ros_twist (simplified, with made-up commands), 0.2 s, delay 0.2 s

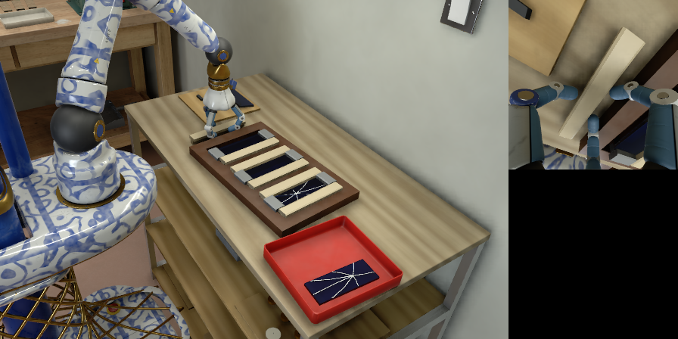R 475 82 854, -1 0 -100, 2 -100 0, 51, tips 0 -33 134, 29 17 134, -29 17 134. Base. Camera -147 -930 1592, 48 64 -59, 81 -58 3

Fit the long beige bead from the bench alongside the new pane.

twist: {linear: {x: 0.000, y: 0.000, z: 0.000}, angular: {x: 0.00, y: 0.00, z: 0.00}}
gripper: {position: 0.032}
thumb: {thumb_x: 0.000, thumb_y: 0.054, thumb_z: -0.005}
index: {index_x: -0.057, index_y: -0.031, index_z: -0.006}
middle: {middle_x: 0.051, middle_y: -0.029, middle_z: -0.005}
cmd_vel: {linear: {x: 0.000, y: 0.000}, angular: {z: 0.00}}
